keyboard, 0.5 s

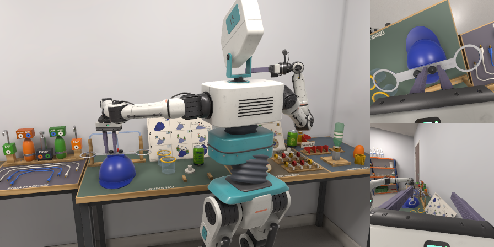R 342 141 1655, -97 7 22, 23 7 97, 128. L -411 550 1521, 0 100 0, -100 0 4, 33. Base. Camera 693, 0 26 97, 100 1 0

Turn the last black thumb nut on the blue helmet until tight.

L> e6 x33
